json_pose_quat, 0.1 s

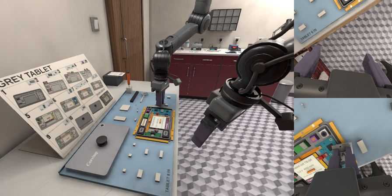R 238 -95 50, 0 0 -100, -46 -89 0, 13. L 110 214 138, 18 -21 -96, -77 -64 0, 94. Base. Camera 254 511 395, 7 -88 -47, -100 -8 -1
{"right": {"position": [0.238, -0.095, 0.050], "rotation": [0.001, 0.972, -0.234, -0.002], "gripper": 0.013}, "left": {"position": [0.110, 0.214, 0.138], "rotation": [0.060, 0.896, -0.421, 0.127], "gripper": 0.094}, "base": [0.000, 0.000, 0.000]}

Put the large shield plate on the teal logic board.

{"right": {"position": [0.253, -0.074, 0.045], "rotation": [-0.003, 0.994, -0.106, -0.003], "gripper": 0.011}, "left": {"position": [0.110, 0.213, 0.138]}}
